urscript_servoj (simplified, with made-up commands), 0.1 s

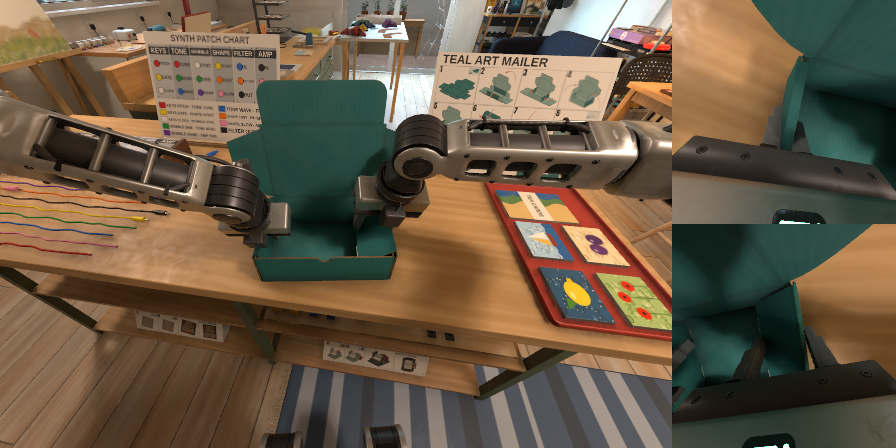R joints 89 38 -94 111 71 -74 77, 463 -97 56, 32 12 -94, 1 -99 -12, 55. L joints 108 29 -126 114 60 -57 95, 479 113 22, 49 -1 -87, -3 -100 -1, 9. Torso joints 346. Base. Head -3 45. Camera 120 -4 401, 71 -4 -71, -5 -100 0
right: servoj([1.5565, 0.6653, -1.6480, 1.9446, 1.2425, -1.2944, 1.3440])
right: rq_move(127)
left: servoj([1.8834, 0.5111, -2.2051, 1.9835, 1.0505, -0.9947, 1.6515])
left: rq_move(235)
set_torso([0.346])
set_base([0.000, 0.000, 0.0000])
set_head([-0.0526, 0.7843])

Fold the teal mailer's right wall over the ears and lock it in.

right: servoj([1.5867, 0.6104, -1.7450, 1.9910, 1.0525, -1.3243, 1.5026])
right: rq_move(128)
left: servoj([1.8720, 0.5073, -2.2118, 1.9875, 1.0150, -0.9945, 1.6788])
left: rq_move(255)
set_torso([0.341])
set_base([0.000, 0.000, 0.0001])
